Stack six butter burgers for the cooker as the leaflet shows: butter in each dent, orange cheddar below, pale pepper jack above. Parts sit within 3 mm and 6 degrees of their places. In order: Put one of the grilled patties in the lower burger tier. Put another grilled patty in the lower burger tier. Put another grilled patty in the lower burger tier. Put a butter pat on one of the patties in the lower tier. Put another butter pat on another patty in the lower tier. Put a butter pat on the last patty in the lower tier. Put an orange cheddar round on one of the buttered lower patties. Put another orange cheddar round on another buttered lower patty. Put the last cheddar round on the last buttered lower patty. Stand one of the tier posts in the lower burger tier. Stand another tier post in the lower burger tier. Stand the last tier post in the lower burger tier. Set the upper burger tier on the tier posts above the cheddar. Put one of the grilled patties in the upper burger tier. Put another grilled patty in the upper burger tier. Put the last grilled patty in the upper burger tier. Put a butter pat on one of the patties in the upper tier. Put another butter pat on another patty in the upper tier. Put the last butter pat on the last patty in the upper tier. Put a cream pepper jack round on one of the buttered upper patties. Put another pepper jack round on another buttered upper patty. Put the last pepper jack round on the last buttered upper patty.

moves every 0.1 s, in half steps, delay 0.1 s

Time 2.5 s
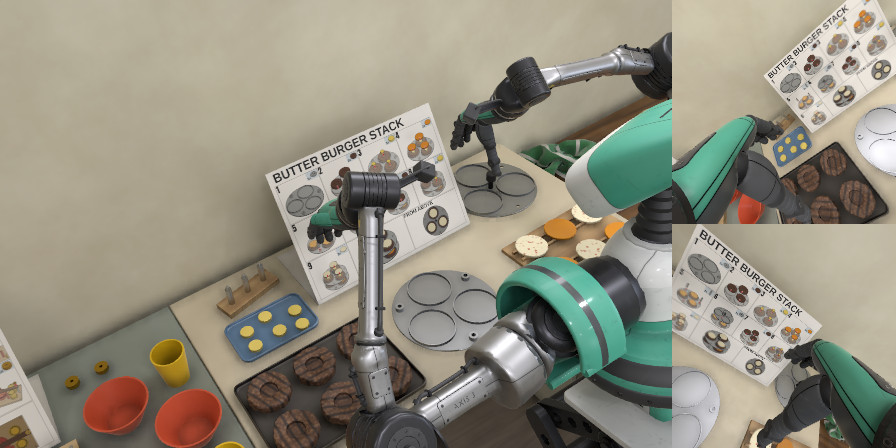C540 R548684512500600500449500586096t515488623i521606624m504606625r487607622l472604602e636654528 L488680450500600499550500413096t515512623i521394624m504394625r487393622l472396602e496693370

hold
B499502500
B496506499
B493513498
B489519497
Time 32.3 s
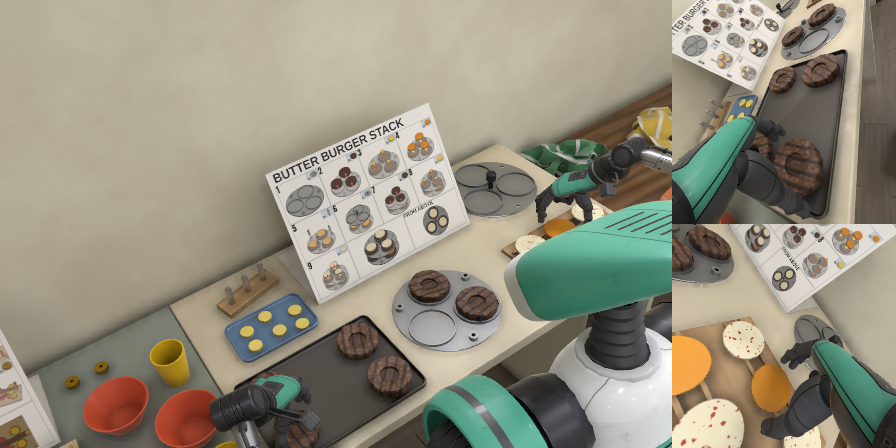C540 R600746532500600500412500547080t515499624i524594626m506594625r490540566l478539560e676693459 L454747416500600500469500405094t515508624i524398625m506398625r490460566l478461559e474735325

L501532507t500496500i500505500m500505500
L501530503t500496500i500504500m500505500
L500518500t500496500i500505500m500505500
L500506500t500501500i500505500m500505500
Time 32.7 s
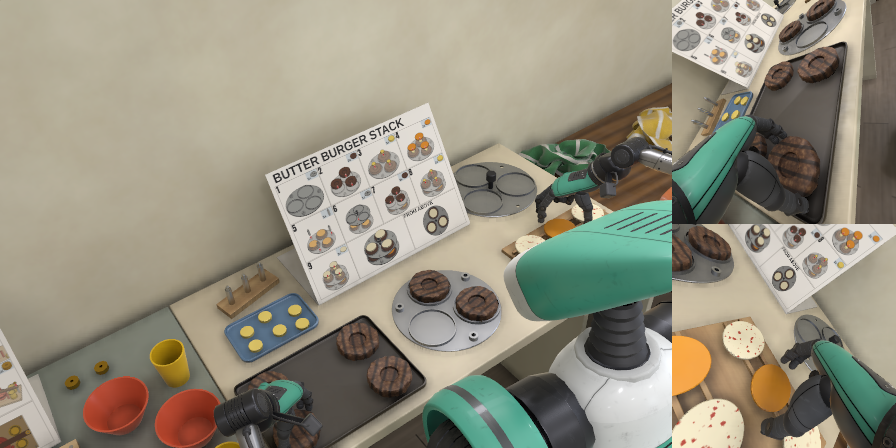C540 R600746532500600500412500547080t515499624i524594626m506594625r490540566l478539560e676693459 L455753417500600500469500405081t515502625i524406626m506406625r490460566l478461559e475736324

Li500499500m500505500
Li500499500m500505500
Lm500505500
Lt500496501i500503500m500501500
Lt500491501i500505500m500503500r500499498l501499498
Lt500487502i500506501m500505500r500500497
Lt500488501m500506500r500500497l501499497
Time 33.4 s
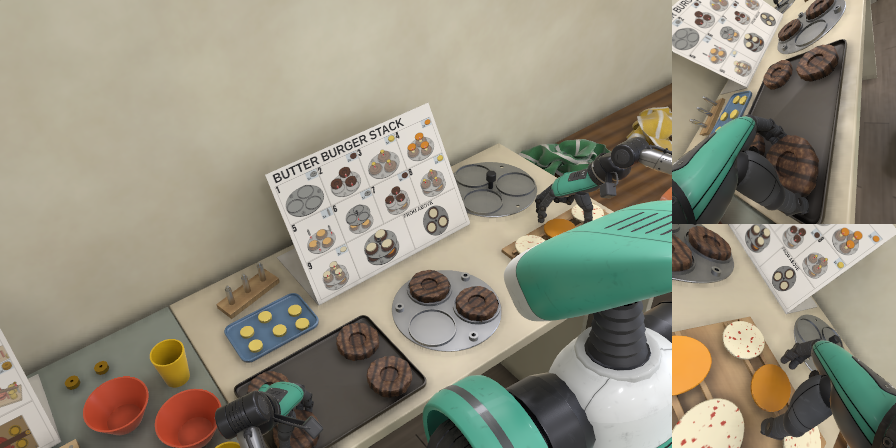C540 R600746532500600500412500547080t515499624i524594626m506594625r490540566l478539560e676693459 L455753417500600500469500405078t515502625i524408625m506409625r490459565l479461558e476736324

L500500500i499506501m500507500r500500497
L500492500i499506500r500500497l500500498
L502482501500502500500r500500497l500500498
L513468510500504500500r500500497l500500498
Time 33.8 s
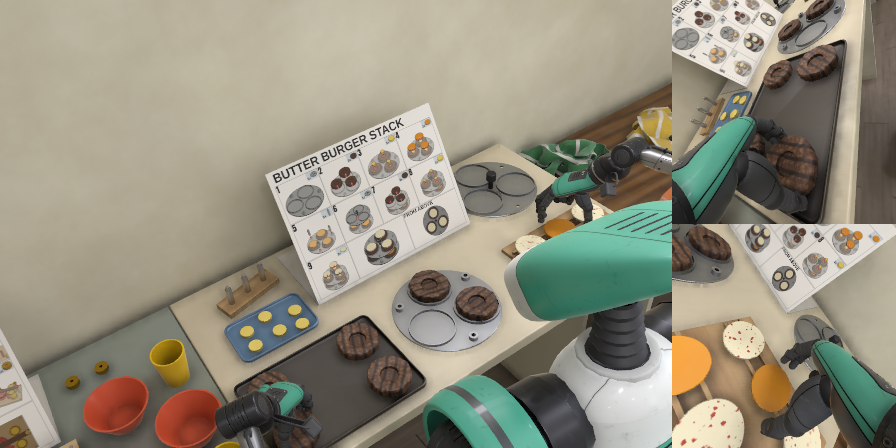C540 R600746532500600500412500547080t515499624i524594626m506594625r490540566l478539560e676693459 L455752417500600500469500405076t515501625i523410626m506410625r490460561l479460555e475736325

L527460523500506500500
L551466543500508500500r500499497l500499498
L573478559500512500500
L582490568500512500500
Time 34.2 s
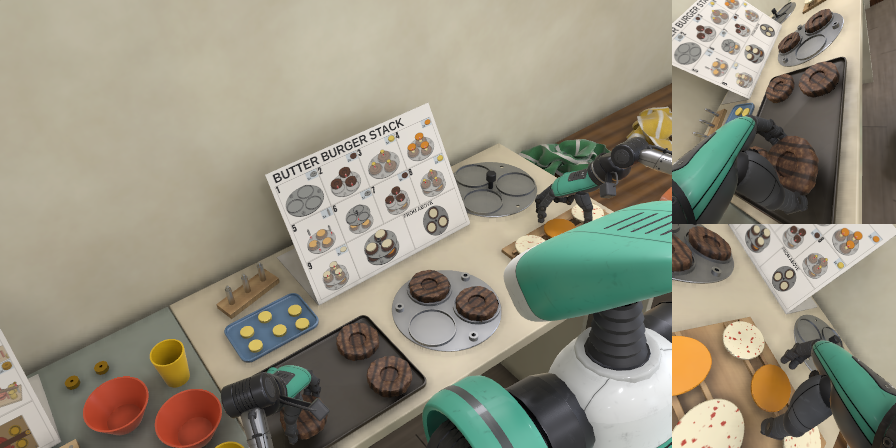C540 R600746532500600501412500547080t515499624i524594626m506594625r490540566l478539560e676693459 L463746424500600500464500407075t515501625i523410626m506410625r490459558l478459553e468731329

L583496570500512500500i500504500r500499499l500499498
L585498571503512499500
L586496569503512499500
L586498569503514499500r499499499e483520591
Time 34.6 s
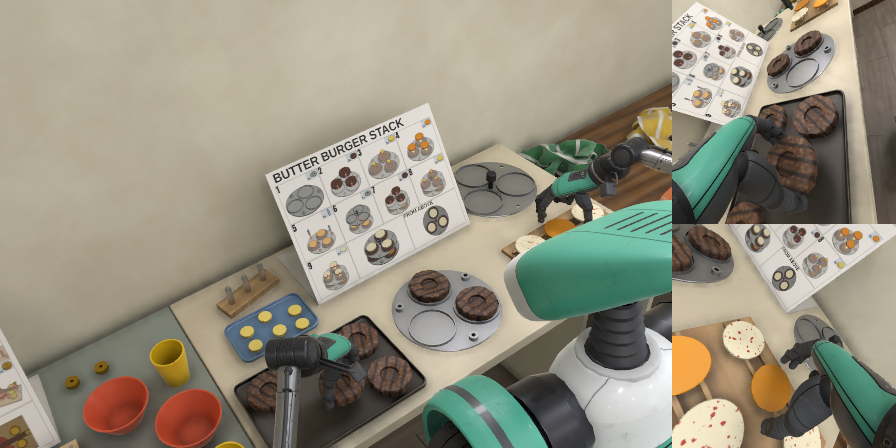C540 R600746532500600501412500547080t515499624i524594626m506594625r490540566l478539560e676693459 L480745438500600499456499410075t515500625i524410625m506410625r490458556l478458551e458723341

L587498572503514499500e503548606
L589498573503512499500e516552611
L588496570503512499500
L587498567501514498500
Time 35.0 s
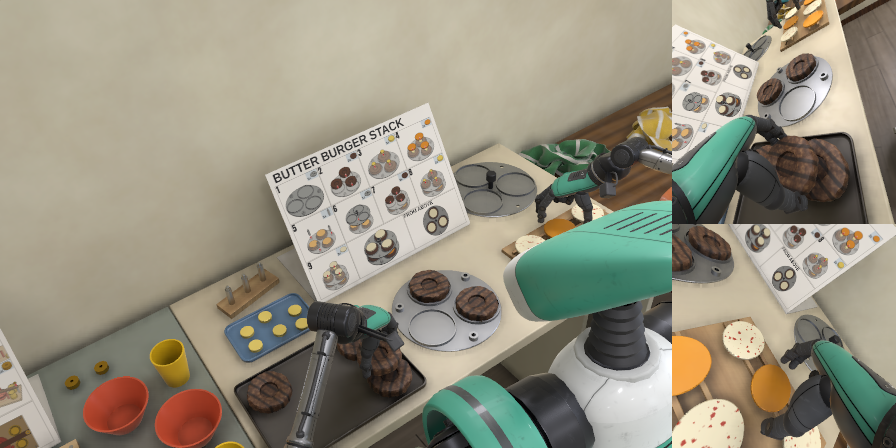C540 R600746532500600501412500547080t515499624i524594626m506594625r490540566l478539560e676693459 L498745452500600499448499414075t515500625i524410625m506410625r490458556l478458550e460733364

L587498567501514498500
L583504566503512499500
L574510560502510501500
L553520540502508501500
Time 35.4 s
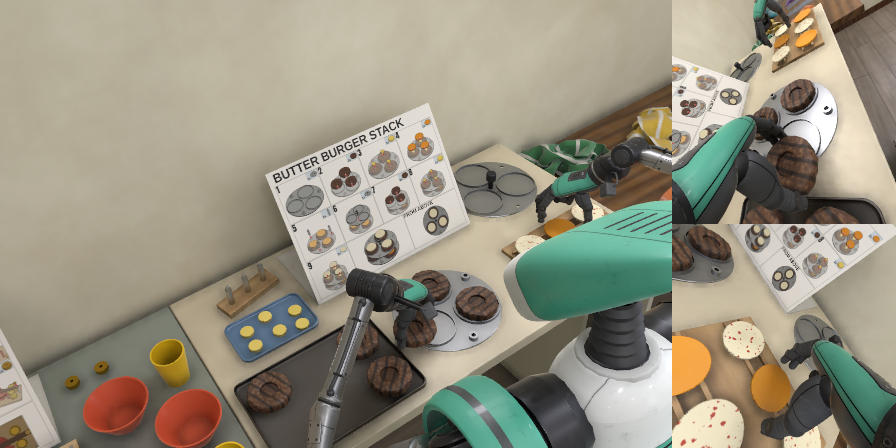C540 R600746532500600500412500547080t515499624i524594626m506594625r490540566l478539560e676693459 L515746466500600499440499420075t515500625i524410625m506410625r490458556l478458550e468737384

L528524521
L510518507503502499500
hold
hold
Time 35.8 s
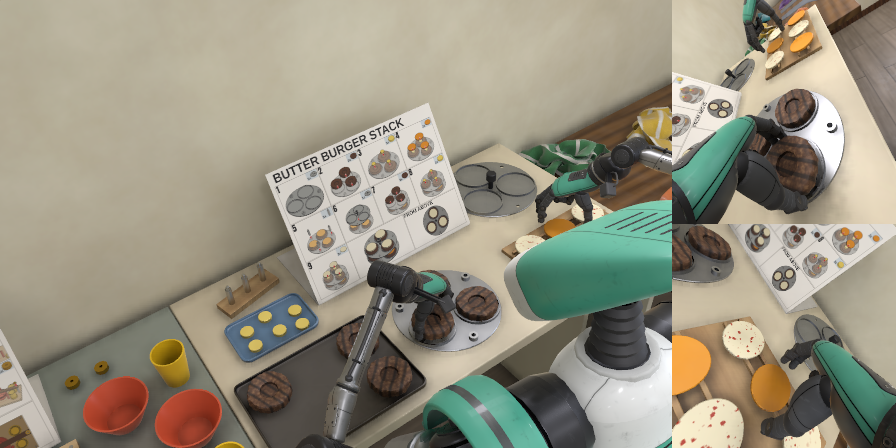C540 R600746532500600501412500547080t515499624i524594626m506594625r490540566l478539560e676693459 L521750471500600499438499422075t515500625i524410625m506410625r490458556l478458550e470738387

hold
L500502504
L499506506
L500508504
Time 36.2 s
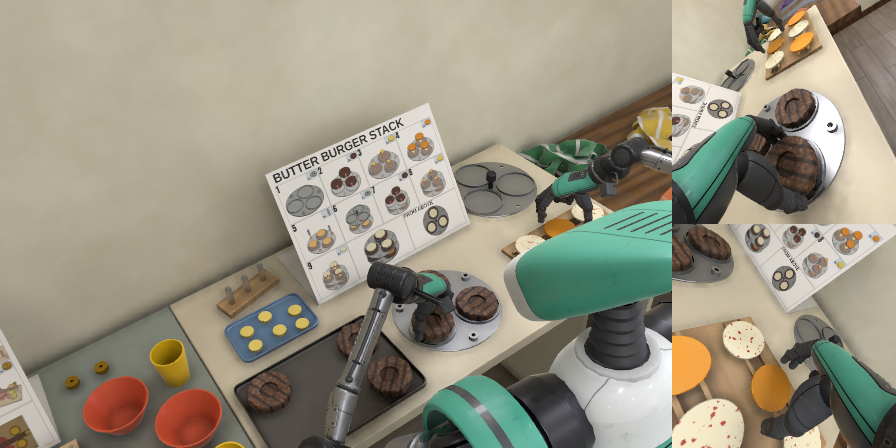C540 R600746532500600500412500547080t515499624i524594626m506594625r490540566l478539560e676693459 L521751472500600500438500422075t515500625i524410625m506410625r490458556l478458550e470738387

L500508500
hold
hold
hold
L500500500t500495501i500502501m500503500
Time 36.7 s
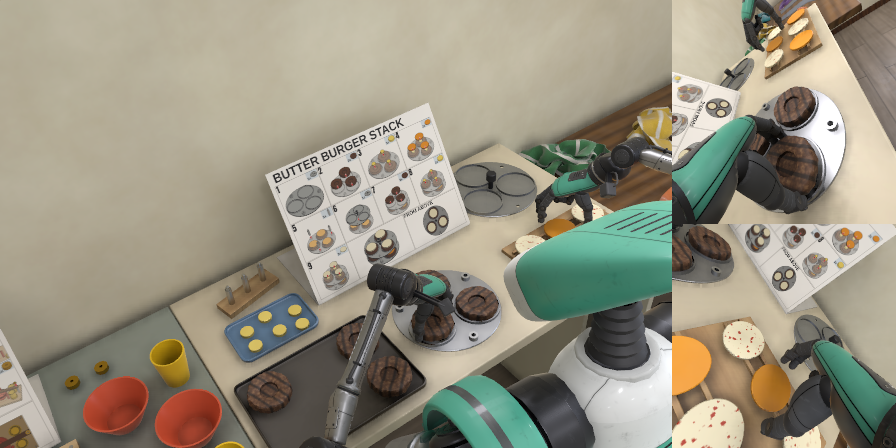C540 R600746532500600500412500547080t515499624i524594626m506594625r490540566l478539560e676693459 L521752472500600500438500422075t515500625i524410625m506410625r490458556l478458550e470739386

Lt500499500i500500501m500501500
Lt500501500i500499500m500499500
L500498500t500501500i500498499m500498500
Lt500502500i500498499m500497500
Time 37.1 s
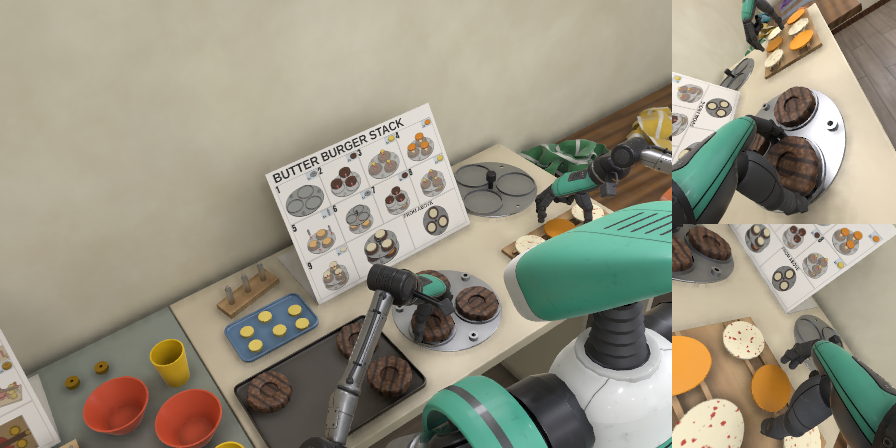C540 R600746532500600500412500547080t515499624i524594626m506594625r490540566l478539560e676693459 L521752472500600500438500422079t515503625i524408626m506409625r490458556l478458550e470739386

L502496501t500502500i500497500m500497500
L501486498t500506499i500494501m500490500r500500503l500501503
L501476498t500506499r500501503
L500464500t500503500i500494500r500502507l501502506
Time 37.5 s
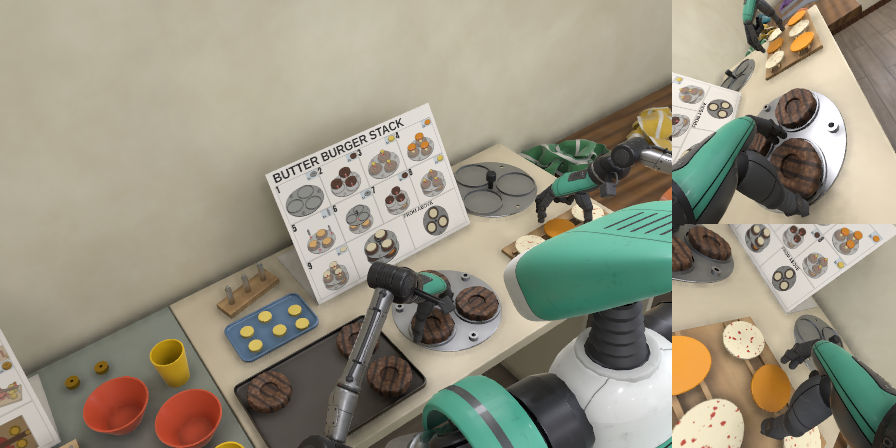C540 R600746532500600500412500547080t515499624i524594626m506594625r490540566l478539560e676693459 L521750471500600500438500422093t515509624i524402626m506400626r490458558l478459553e470738387

L500458500r500500504l501501503
L500470500t500498501r500500504l501502503
Lt500499500l501501503
Lr500500502
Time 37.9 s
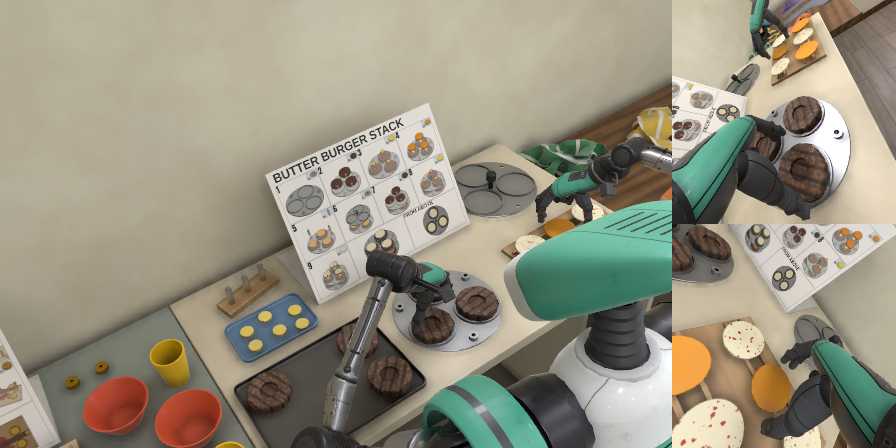C540 R600746532500600500412500547080t515499624i524594626m506594625r490540566l478539560e676693459 L521744472500600500438500422095t515508624i524398626m506398625r490459563l479461557e470736390

Lr500500502
Ll500500501
Li499500500m500506500
Lt500502500i496498499m498529493
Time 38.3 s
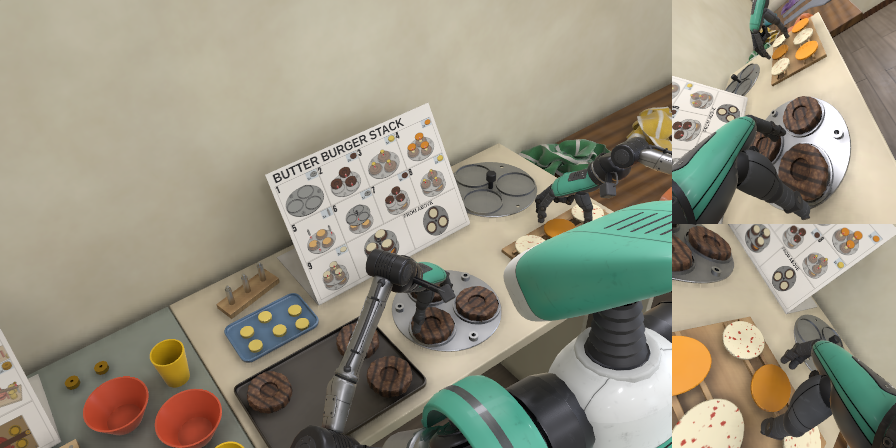C540 R600746532500600500412500547080t515499624i524594626m506594625r490540566l478539560e676693459 L521744472500600500438500422094t515508624i524398626m506400625r490459565l479461559e470736390

Lt500504499i493497499m499551472
Lt500504499i493497498m500546456r500501501
Lm503524463
Lm501507481
